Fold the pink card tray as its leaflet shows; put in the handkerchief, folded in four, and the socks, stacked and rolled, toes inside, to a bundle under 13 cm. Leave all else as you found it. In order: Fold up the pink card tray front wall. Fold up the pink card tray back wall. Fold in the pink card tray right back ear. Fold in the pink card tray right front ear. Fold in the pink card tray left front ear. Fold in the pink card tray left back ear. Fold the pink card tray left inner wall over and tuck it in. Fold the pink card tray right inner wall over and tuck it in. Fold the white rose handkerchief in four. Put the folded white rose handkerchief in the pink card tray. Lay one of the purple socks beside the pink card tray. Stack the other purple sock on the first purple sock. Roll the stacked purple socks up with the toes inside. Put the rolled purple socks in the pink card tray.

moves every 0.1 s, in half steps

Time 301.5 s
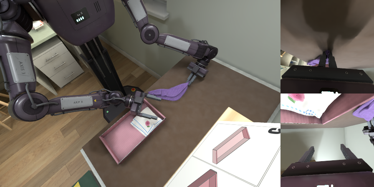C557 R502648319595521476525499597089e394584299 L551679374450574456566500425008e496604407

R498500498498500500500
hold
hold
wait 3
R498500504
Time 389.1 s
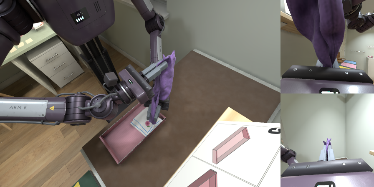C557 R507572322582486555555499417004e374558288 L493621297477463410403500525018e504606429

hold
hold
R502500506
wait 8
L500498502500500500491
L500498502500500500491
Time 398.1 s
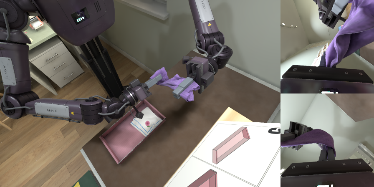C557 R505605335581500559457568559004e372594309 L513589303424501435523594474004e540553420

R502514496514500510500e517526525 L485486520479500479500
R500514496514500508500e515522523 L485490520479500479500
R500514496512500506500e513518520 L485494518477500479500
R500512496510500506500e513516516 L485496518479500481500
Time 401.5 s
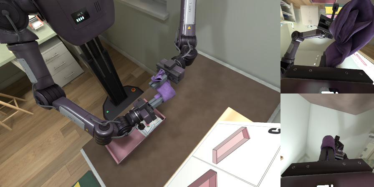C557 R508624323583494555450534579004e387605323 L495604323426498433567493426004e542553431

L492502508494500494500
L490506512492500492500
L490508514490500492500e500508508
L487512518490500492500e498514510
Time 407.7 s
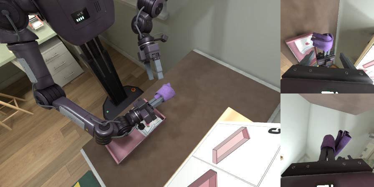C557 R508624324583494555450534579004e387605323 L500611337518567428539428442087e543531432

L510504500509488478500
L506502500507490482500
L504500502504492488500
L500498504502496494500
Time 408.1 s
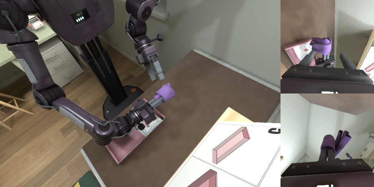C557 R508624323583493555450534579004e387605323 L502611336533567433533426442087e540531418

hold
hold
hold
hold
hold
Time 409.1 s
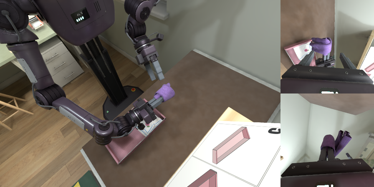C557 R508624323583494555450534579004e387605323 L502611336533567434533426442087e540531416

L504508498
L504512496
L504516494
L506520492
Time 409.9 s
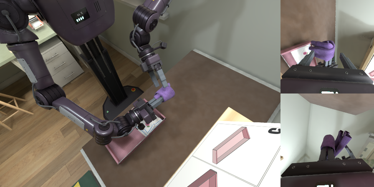C557 R508624323583494555450534579004e387605323 L506620332534566433533425442087e540533416

L513518484498500500500
L513516482
L513514482
L513514480498502498500
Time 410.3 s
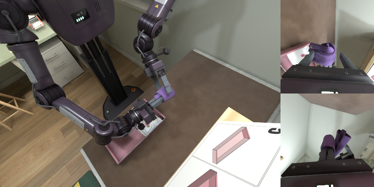C557 R508624323583494555450534579004e387605323 L509624328534566433533425443087e540534414

L513514480
L513510482
L510508486
L506506490498500500500
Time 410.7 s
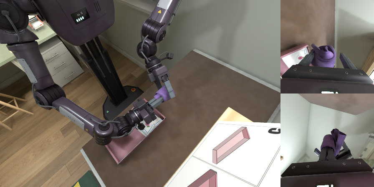C557 R508624323583494555450534579004e387605323 L512627324534565432531424443087e539534412

L504506494
hold
hold
L500498502
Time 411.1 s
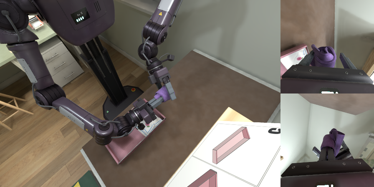C557 R508624323583494555450534579004e387605323 L513628323534565432532424444087e539534411

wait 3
L498498502500500500495
hold
hold
L500500502
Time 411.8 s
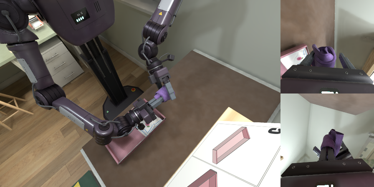C557 R508624323583494555450534579004e387605323 L513628323534565432532424443082e539534411

L500500502500500500495
hold
L498498502500500500495
hold
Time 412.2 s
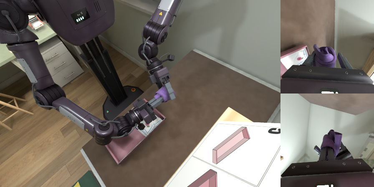C557 R508624323583493555450534579004e387605323 L513628323534565432532424443072e539534411

L498498502500500500495
hold
L500498502500500500495
hold
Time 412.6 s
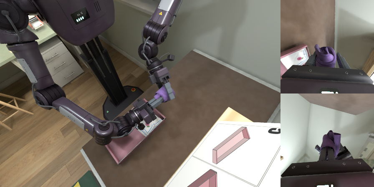C557 R508624323583493555450534579004e387605323 L513628323534565432532424443062e539534411

L498498500500500500495
hold
L498500502500500500495
hold
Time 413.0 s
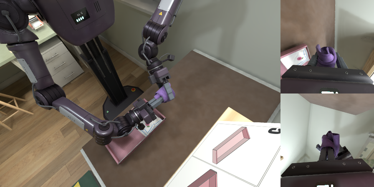C557 R508624323583493555450534579004e387605323 L513628322534565432532424443052e539534411

L500498502498500500495
hold
L498498502500500498495
hold
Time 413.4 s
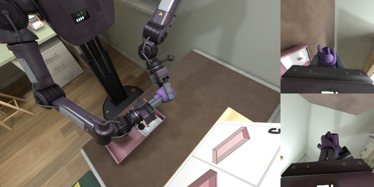C557 R508624323583493555450534579004e387605323 L513628323534565432531424443043e539534411

L498498500500500500495
hold
L500498502500500500495
hold
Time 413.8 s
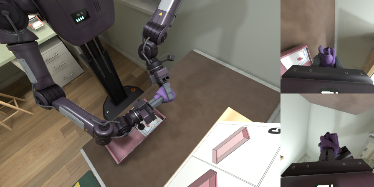C557 R508624323583493555450534580004e387605323 L513628323534565432531424443034e539534411

L498496502500500500495
hold
L498496500498500500495
hold
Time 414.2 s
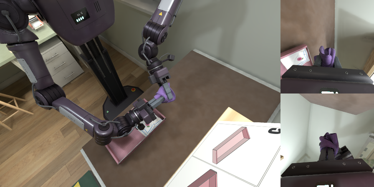C557 R508624323583493555450534580004e387605323 L513628323534565432531424443028e539534411

L498496500498500500495
hold
L498496500500500500495
hold
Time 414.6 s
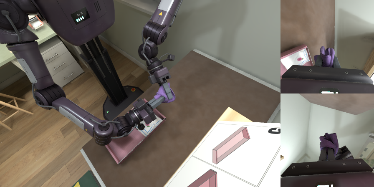C557 R508624323583493555450535580004e387605323 L513628323534565432531424443023e539534411

hold
L496496500498500502495
hold
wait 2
L498496500498500500495
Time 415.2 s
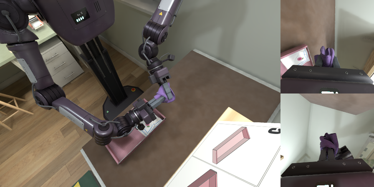C557 R507624323583493555450535580004e387605323 L513628323534565432532424443022e539534411

hold
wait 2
R500500506500500500510 L496496498498500500495
R500500506500500500508
hold
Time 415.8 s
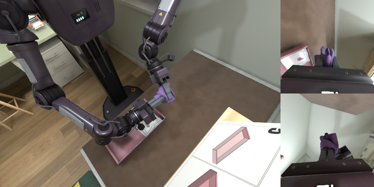C557 R507624323583493555451535580004e387605323 L513629323534565432531424443020e539534411

hold
R500502506 L498494498500500500505
L498494498
L498494498498498500505
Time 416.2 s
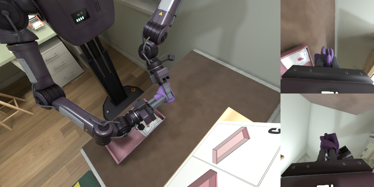C557 R507624323583493555451535580011e387605323 L513628323534565432531424443018e539534411

R498500506
R496500504e510502502 L496496500498500502505
Re512504504
R496502504
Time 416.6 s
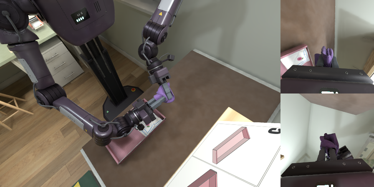C557 R507624323583493555451535580011e387606324 L513628323534565432532424443016e539534411

R496500502
R494500502
R494502502
R494502502
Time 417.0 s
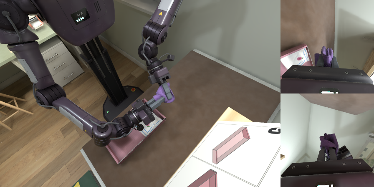C557 R506624322583493555450535580012e387606324 L513628323534565432532424443016e539534411

R494500500 L500498502500500500505
R494500500
hold
L498498502
hold
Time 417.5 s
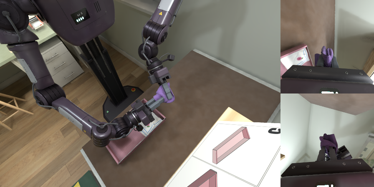C557 R506624322583493555450534580012e386606323 L513628323534565432532424443016e539534411

hold
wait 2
R496498500
R494498500
R492498498
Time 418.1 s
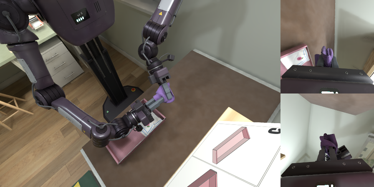C557 R505624322583493555450535580012e386606323 L513628323534565432532424443016e539534411

R490500498
R490500498
R492498498
R492498498
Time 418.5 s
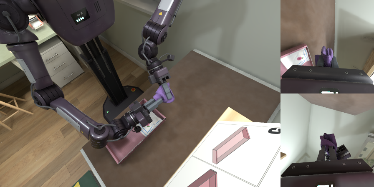C557 R503624321583493555450534580012e385606323 L513628323534565432532424443016e539534411

R492500498
hold
R498498500
hold
hold
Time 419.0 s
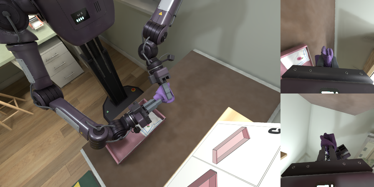C557 R503624320583493555450534580012e385606323 L513628323534565432532424443016e539534411

R496498500
R490498498
R486500496
R486500494
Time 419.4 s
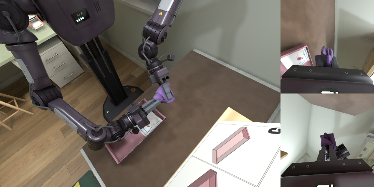C557 R501625319583493555450534580012e383605322 L513628323534565432532424443016e539534411

R484498491
R482498491
R480500489
R478500489
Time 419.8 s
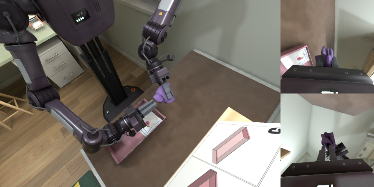C557 R497625316583493555450534580012e381605321 L513628323534565432532424443016e539534411

R476500489
R476500487
R478500487
R484500491
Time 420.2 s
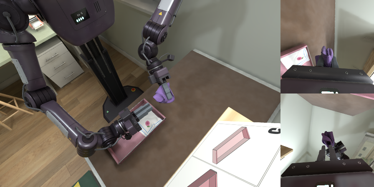C557 R492625313583493555450535580012e378604320 L513628322534565432532424443016e539534411

R490500498
hold
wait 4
R500498504
hold
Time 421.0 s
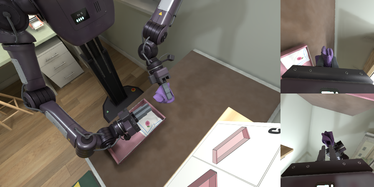C557 R491625313583493555450534580012e378603320 L513628322534565432532424443016e539534411

hold
R500498502
hold
R498498502
R492500498496502504500
R484502491490504508500
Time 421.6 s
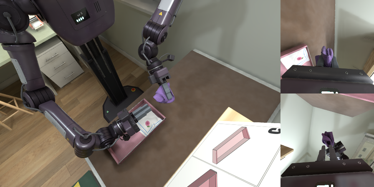C557 R490626312584496554450535579012e377603320 L513628322534565432532424443016e539534411

R474502485488504510500
R465502479486506512500
R457502475482506513500
R449500470481506515500
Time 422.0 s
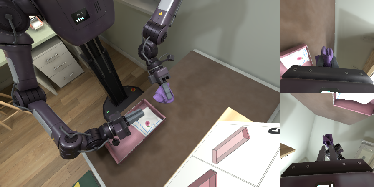C557 R482626306586511550450540577012e368601320 L513628322534565432532424443016e539534411

R447496470482506513500
R447492470484506513500
R447490472484506513500
R447490472484506513500
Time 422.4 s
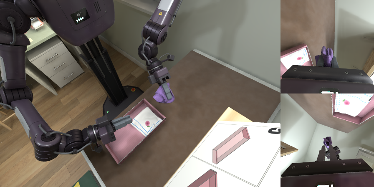C557 R470625299586527543449545574012e357597320 L513628322534565432532424443016e539534411

R447488472482506513500
R447486474482506513500
R455486478484506513500
R463488481484506511500e476486505
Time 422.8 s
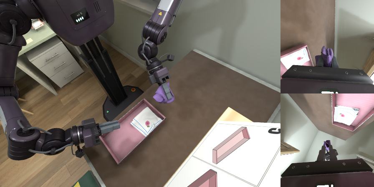C557 R459622293584541535448549570012e347590320 L513628322534565432532424443016e539534411

R472490485486506510500e488496510
R480494493490504508500e496502508
R490496498494502506500e502502502
hold
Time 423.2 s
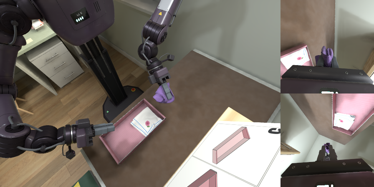C557 R455622291583547529447551568012e344590323 L513628322534565432532424443016e539534411

hold
hold
R500498504 B500499500
B500493500
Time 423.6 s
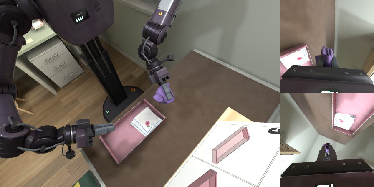C557 R455622291583548529447551568012e344590322 L513628322534565432532424443016e539534411

B500482500
B500470500
L492498494500500498500 B500460500
B500453500
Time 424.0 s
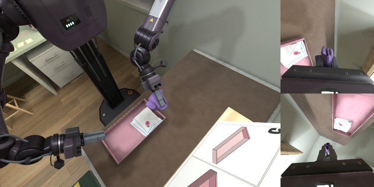C557 R445621281583548529447551568012e335590314 L502628312534565432532424444016e530534403

B500450500
B500450500
B500454500
B500461500
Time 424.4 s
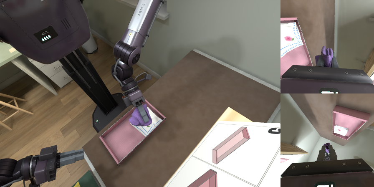C557 R428622266583547529447551568012e319590299 L486628297534565432531424443016e514534388

B500470500
B500481500
hold
hold
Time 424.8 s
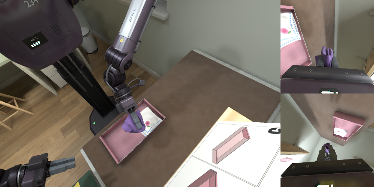C557 R424622261583547529447551568012e313590293 L481628292534565432531424443016e507534382

B500500500
hold
hold
hold
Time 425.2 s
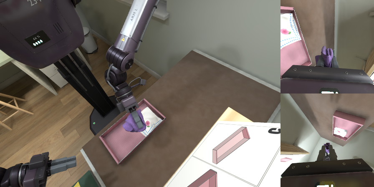C557 R424622261583547529447551568012e313590293 L481628292534565432532424443016e507534381

hold
hold
L500500506500496502500
L496502506502490506500
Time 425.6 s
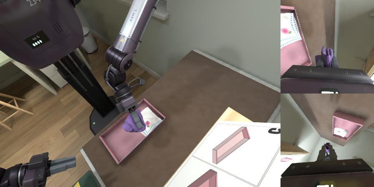C557 R424622261583547529447551568012e312590293 L481628293535565433534424444016e507535381

L490502504502484510500
L486502502502482510500
L484506503502478512500
L482508505502474514500
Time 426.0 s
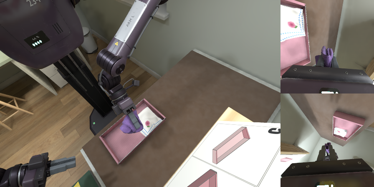C557 R424622261583547529447551568012e312590293 L478630293539570440549429449016e506542379

L478510505504474514500
L476514505503474516500
L476516505503474516500
L476520507504474514500
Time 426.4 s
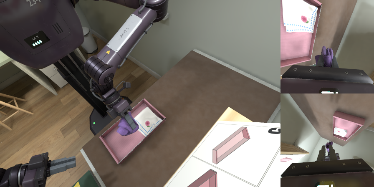C557 R424622261583547529447551568012e313590293 L473633293541575448564436457015e502553373

L476522507504472514500
L476524507501472516500
L478528507501474516500
L478530509504474514500e475514469
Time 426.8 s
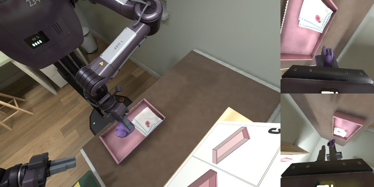C557 R424622261583547529447551568012e313590293 L467639294541582460580446473015e496561367

L478530509503474516505e475500467
L480530507501474516500e479496471
L482532507503474516500e481498475
L484530509503474516500e483498479
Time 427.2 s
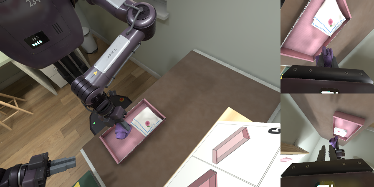C557 R424622261583547529447551568012e313590293 L463646295539587469589456487015e491561360

L484532509503474516500e485494479
L484532507502474514500e487496482
L486530508502474514500e486500486
L488528510503474516500e490508494
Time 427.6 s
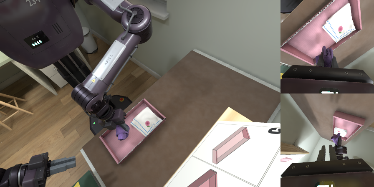C557 R424622261583547529447551568012e313590293 L460654297533592480594467507015e488561356

L488526510503476516500
L490526508501476516500
L490526508501474516500
L492522508502474514500
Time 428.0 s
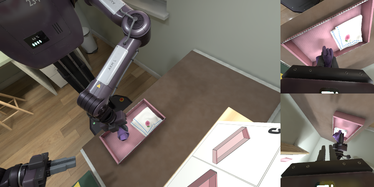C557 R424622261583547529447551568012e313590293 L457660298525596487594478525015e487565357

L492516506502476514500
L494514506502480512500
L496510506502486510500
L496506504502488506500
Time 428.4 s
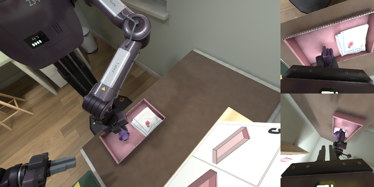C557 R424622261583547529447551568012e313590293 L456663299519598492591486538015e486568358

L498502504
L500498502500498502500
L500498502
hold
hold
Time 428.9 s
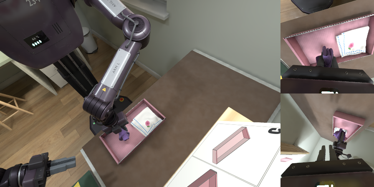C557 R424622261583547529447551568012e313590293 L456664299518598493591486540015e486569358

hold
L502498504
hold
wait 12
L502500504500500498500
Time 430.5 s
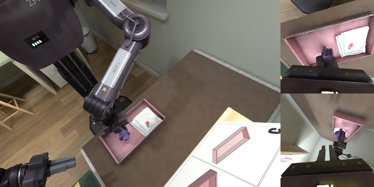C557 R424622261583547529447551568012e313590293 L456664299518598493591486539015e486569358

L504504504500500496500
L506506506500500496500
L506508506502500496500
L506512506504500494500
